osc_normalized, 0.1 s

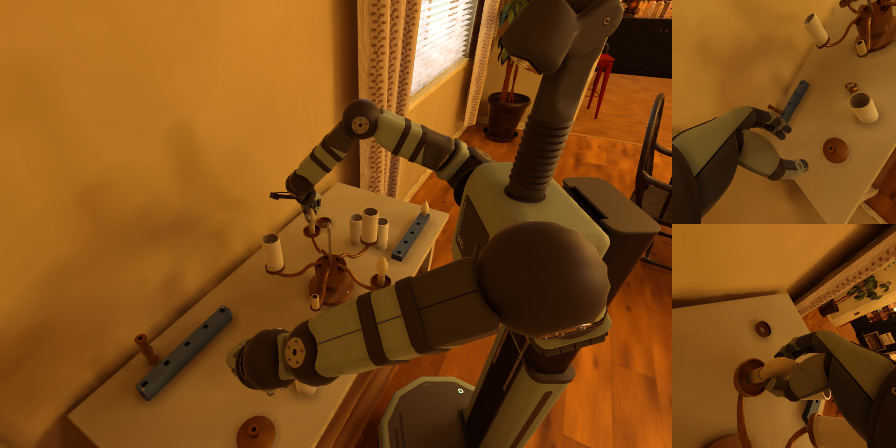R 498 -402 962, -1 1 -100, -29 -96 -1, 25, tips 12 20 104, 20 58 105, 5 59 105, -8 36 46. L 524 240 1090, -1 1 -100, -71 71 2, 42, tips 13 -12 104, 20 -66 106, 5 -67 106, -8 -34 55. Base. Camera 380 552 1642, 3 -80 -60, -100 -2 -2

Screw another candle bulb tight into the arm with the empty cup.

[0.000, 0.000, 0.000, -0.001, 0.001, -0.179, 0.75, 0.000, 0.000, 0.000, 0.000, 0.000, 0.000, 0.000, 0.000, 0.000, 0.000, 0.000, 0.000, 0.000, 0.000, 0.000, 0.000, 0.000, 0.000, -0.04, 0.000, 0.000, 0.000, 0.000, 0.000, 0.000, 0.000, 0.000, 0.000, 0.000, 0.000, 0.000, 0.000, 0.000, 0.000]
